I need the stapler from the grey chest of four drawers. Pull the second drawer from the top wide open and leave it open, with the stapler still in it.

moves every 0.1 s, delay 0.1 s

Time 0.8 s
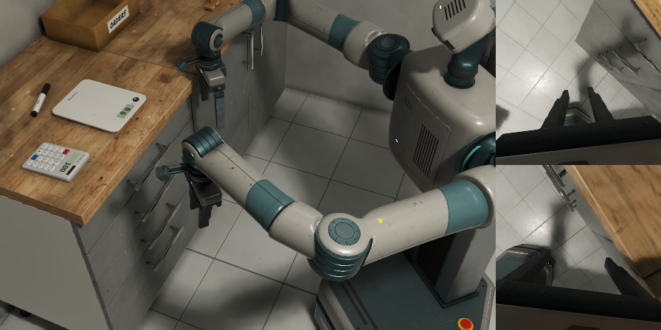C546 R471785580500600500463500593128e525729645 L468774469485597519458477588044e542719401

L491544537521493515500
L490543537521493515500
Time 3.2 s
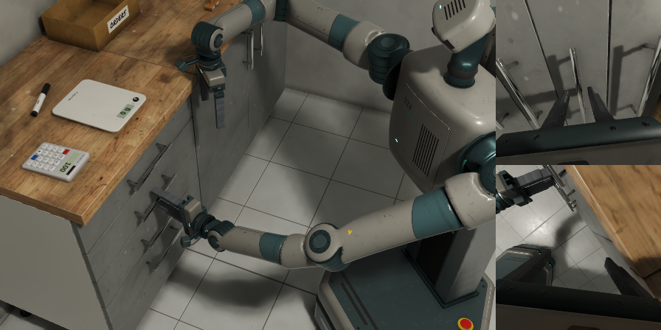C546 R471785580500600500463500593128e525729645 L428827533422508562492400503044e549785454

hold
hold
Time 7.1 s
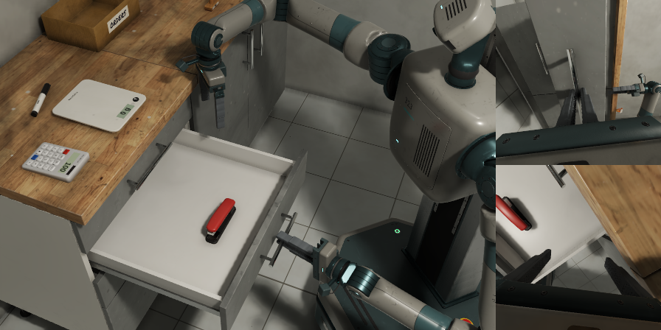C546 R471785580500600500463500593128e525729645 L523826492422508562492400503011e647821404

L521499491
L513499495
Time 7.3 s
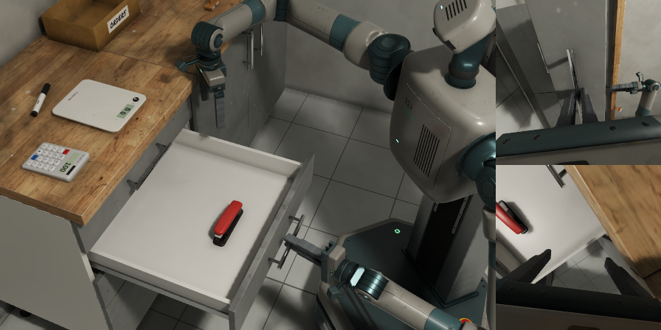C546 R471785580500600500463500593128e525729645 L526826490422508562492400503011e649820403

hold
hold
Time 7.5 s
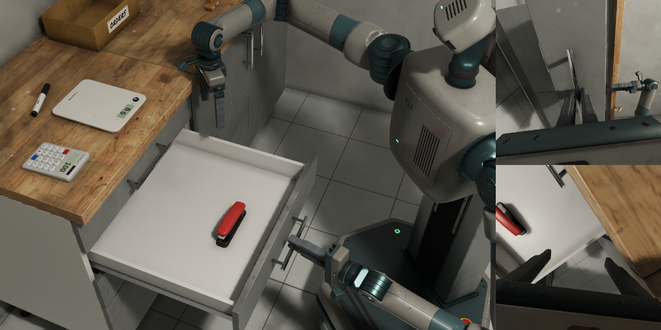C546 R471785580500600500463500593128e525729645 L528826490422509562492400503011e651819402

hold
L507498495500500500540
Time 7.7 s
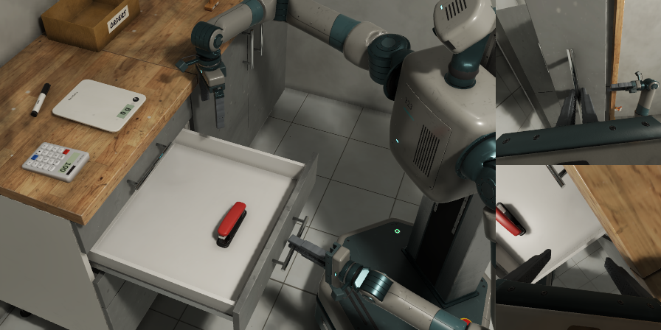C546 R471785580500600500463500593128e525729645 L528826490422509562492400504011e652819401

L514498490500500500540
L523496482500500500540
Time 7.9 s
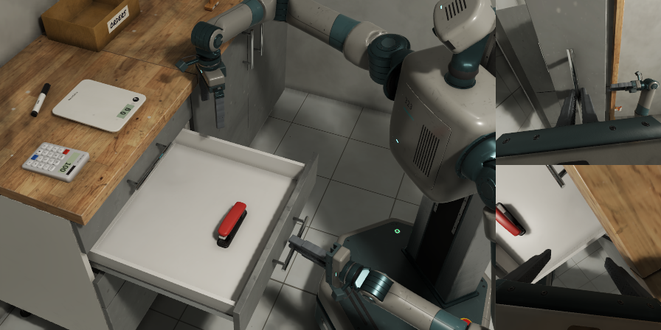C546 R471786580500600500463500593128e525729645 L529826489422509562492400504041e653818400

L529496477500500500540
L532496474500500500531
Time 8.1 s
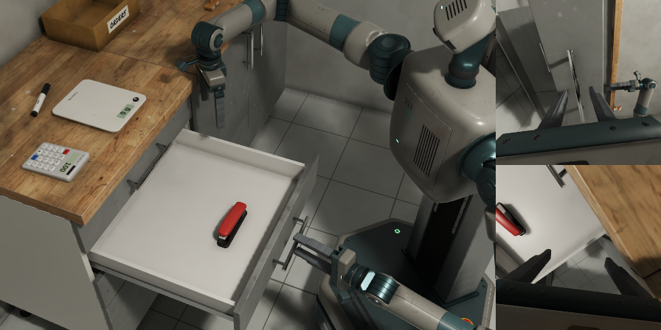C546 R471785580500600500463500593128e525729645 L534825485422509562492400504066e657815397

L533496474
L528496478
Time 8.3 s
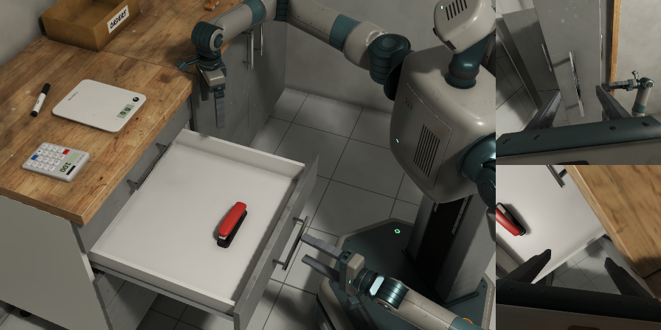C546 R471785580500600500463500593128e525729645 L539825481422509562491400504082e661811392

L522497483
L513498490
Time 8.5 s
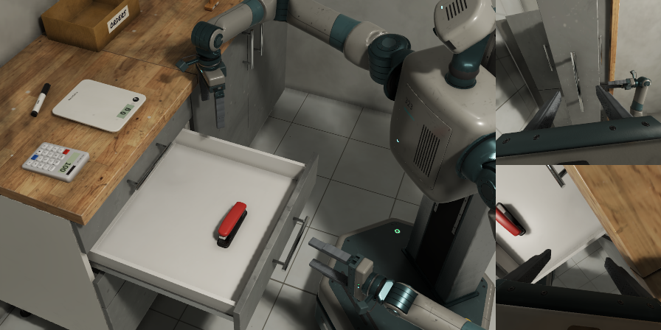C546 R471785580500600500463500593128e525729645 L543824478422509562492400504082e664807388

L507499495
hold
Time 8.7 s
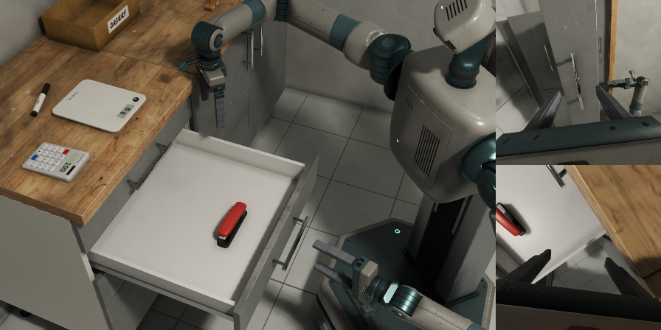C546 R471785580500600500463500593128e525729645 L544824477422509562492400504082e665806387

hold
hold
hold
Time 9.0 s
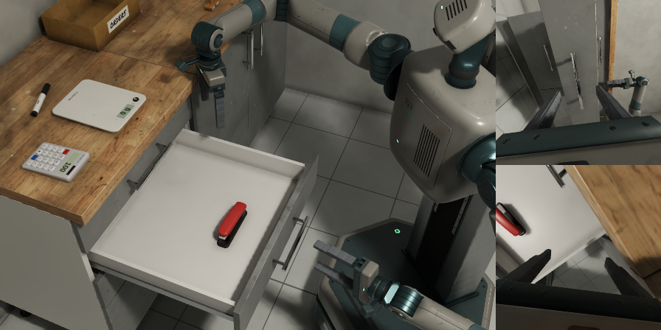C546 R471785580500600500463500593128e525729645 L544824477422509562492400504082e665806386

hold
L500500499
L500501499
hold
L500500500
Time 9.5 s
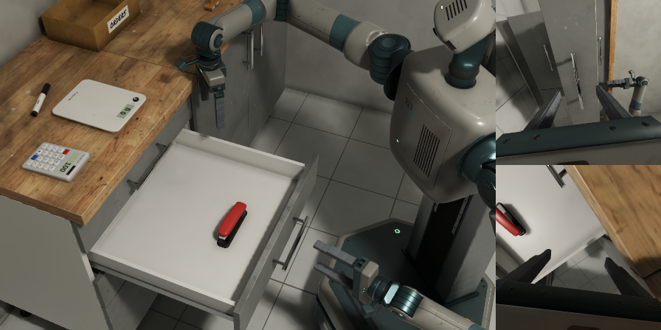C546 R471785580500600500463500593128e525729645 L544824477422509562492400504082e665806386

hold
hold
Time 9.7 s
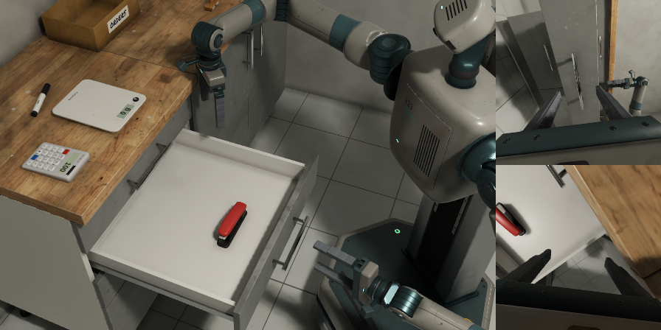C546 R471785580500600500463500593128e525729645 L544825477422509562492400504082e665806386

hold
hold
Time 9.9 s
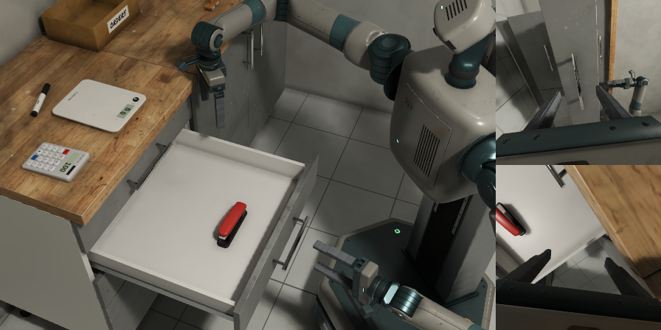C546 R471785580500600500463500593128e525729645 L544825477422509562492400504082e665806386

hold
hold
